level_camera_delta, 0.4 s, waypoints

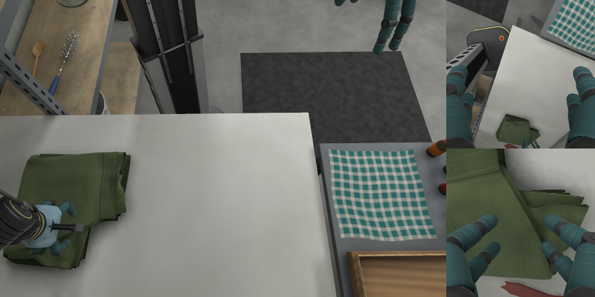R -386 689 105, -11 99 12, -4 12 -99, 50, tips 19 -33 131, 19 33 131, -19 33 131, -19 -33 131. L 270 394 442, -9 100 -3, 37 0 -93, 112, tips 18 66 131, 19 -67 131, -19 -66 131, -19 66 131. Base. Camera 790, 0 91 41, 100 0 0

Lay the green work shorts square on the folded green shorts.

R402508455504504487501t500500500i500500500m500500500r500500500 L500500500500500500500t500500500i500500500m500501500r500500500 B500500500
